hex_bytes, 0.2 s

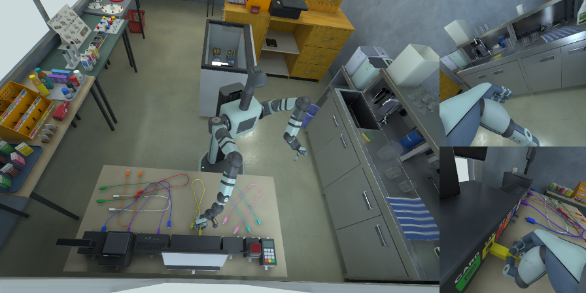R 34 1298 249, 5 87 -49, -99 11 10, 0, tips 13 31 90, 16 44 92, 6 38 53, -8 36 47. L 747 1201 752, 20 91 -37, -87 0 -48, 81, tips 13 10 103, 18 -89 104, 3 -89 105, -11 -90 102. Base. Camera 1336, 10 83 55, 99 -12 0

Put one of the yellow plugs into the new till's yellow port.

8307E0814800800800FFF800800800800800800800800800800800800800800800800800800000800800800800800800800800800800800800800800800
